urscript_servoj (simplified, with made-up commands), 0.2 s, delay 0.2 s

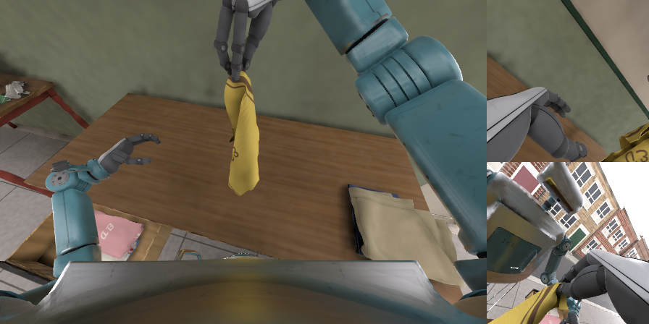R joints 93 3 -50 53 131 -110 -66, 402 13 1303, -32 27 -91, -70 58 42, 0, tips 19 40 126, 22 52 126, 3 43 122. L joints 7 16 29 92 101 -81 12, 430 283 1056, 1 -100 0, -100 -1 0, 64, tips 15 -7 125, 21 -86 125, 4 -86 125. Torso joints 395. Base. Head 0 55. Camera 113 0 1441, 57 0 -82, 0 -100 0
right: servoj([1.6172, 0.0540, -0.8705, 0.9296, 2.2800, -1.9249, -1.1506])
right: rq_move(255)
right: set_thumb([0.019, 0.040, 0.126])
right: set_index([0.022, 0.052, 0.126])
right: set_middle([0.003, 0.043, 0.122])
left: servoj([0.1142, 0.2867, 0.5134, 1.5985, 1.7652, -1.4144, 0.2073])
left: rq_move(84)
left: set_thumb([0.015, -0.007, 0.125])
left: set_index([0.021, -0.086, 0.125])
left: set_middle([0.004, -0.086, 0.125])
set_torso([0.395])
set_base([0.000, 0.000, 0.0000])
set_head([-0.0013, 0.9596])

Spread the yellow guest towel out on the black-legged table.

right: servoj([1.6183, 0.0531, -0.8709, 0.9272, 2.2802, -1.9260, -1.1510])
right: set_thumb([0.021, 0.082, 0.103])
right: set_index([0.017, 0.022, 0.110])
right: set_middle([0.005, 0.038, 0.118])
left: rq_move(85)
left: set_thumb([0.015, -0.007, 0.124])
left: set_index([0.021, -0.087, 0.125])
left: set_middle([0.005, -0.087, 0.125])
